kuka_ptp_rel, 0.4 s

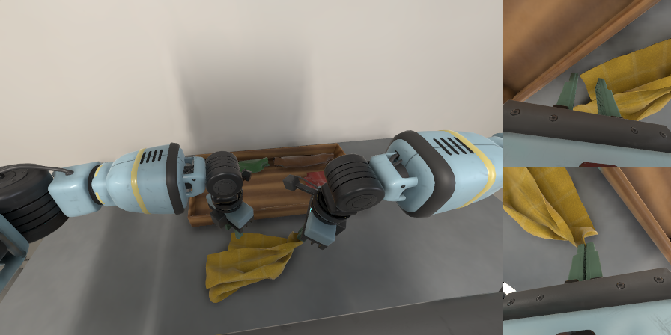R joints 117 50 -107 134 80 -69 26, 360 -158 78, 8 16 -98, 87 -50 -1, 2. L joints 101 16 -94 101 82 -83 36, 417 8 33, -5 -3 -100, -75 -66 6, 29. Torso joints 453. Base. Head -7 45. Camera 166 -10 511, 71 -9 -70, -12 -99 0

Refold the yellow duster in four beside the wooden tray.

R: PTP_REL {A1 -0.11, A2 -0.01, A3 -0.07, A4 -0.05, A5 -0.07, A6 0.06, A7 -0.03}
R: GRIP(2.9)
L: PTP_REL {A1 -0.83, A2 -0.35, A3 -1.82, A4 -1.05, A5 -1.00, A6 1.94, A7 -0.36}
